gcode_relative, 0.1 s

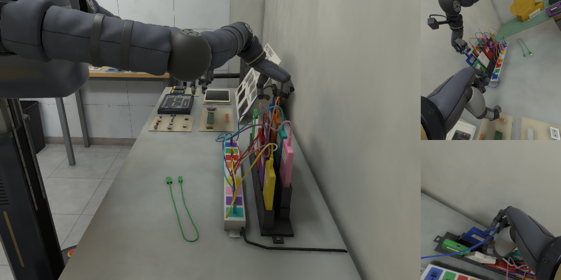R 660 50 951, 5 3 -100, 98 -18 5, 13, tips 18 26 107, 17 65 108, 7 44 74, -10 40 65, -22 40 59. L 446 294 912, 0 -25 -97, -42 88 -22, 45, tips 15 -6 120, 15 -88 121, 6 -44 74, -10 -40 66, -22 -39 60. Base. Camera 382 -843 1265, 9 90 -44, 100 -9 1

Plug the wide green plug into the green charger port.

T1 G91 G1 X-3.4 Y-2.4 Z10.7 A0.0 B0.0 C0.0 S10.6
